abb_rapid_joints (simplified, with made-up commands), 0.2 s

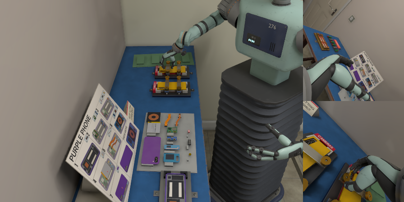R joints -53 46 19 126 35 -60 74, 158 -525 897, 0 0 -100, 72 -70 0, 33, tips 12 17 104, 20 62 105, 6 63 105. L joints 9 90 -38 112 30 30 131, 418 290 1109, 17 -98 5, -94 -15 29, 81, tips 13 10 103, 18 -89 104, 3 -89 105. Torso joints 356. Base. Camera 984 622 1688, -42 -69 -59, -83 55 -5
T_ROB_R: MoveAbsJ [-53.0,46.2,19.2,125.8,35.4,-59.7,74.1], v10, fine, tool0;
T_ROB_R: g_MoveTo 32.9;
T_ROB_R: Set_thumb [12.0,16.8,103.9];
T_ROB_R: Set_index [20.2,62.1,105.0];
T_ROB_R: Set_middle [5.5,62.5,105.2];
T_ROB_L: MoveAbsJ [8.8,89.6,-38.1,112.1,30.2,30.4,131.5], v10, fine, tool0;
T_ROB_L: g_MoveTo 80.6;
T_ROB_L: Set_thumb [12.7,10.3,103.3];
T_ROB_L: Set_index [17.8,-89.0,104.3];
T_ROB_L: Set_middle [3.4,-89.5,105.3];
Set_torso [356.0];
Set_base [0.0,0.0,0.0];

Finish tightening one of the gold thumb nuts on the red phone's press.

T_ROB_R: MoveAbsJ [-53.6,48.5,17.9,123.1,35.1,-52.9,68.8], v60, fine, tool0;
T_ROB_R: g_MoveTo 32.6;
T_ROB_R: Set_thumb [11.8,16.2,103.9];
T_ROB_R: Set_index [20.2,61.7,105.0];
T_ROB_R: Set_middle [5.5,62.4,105.1];
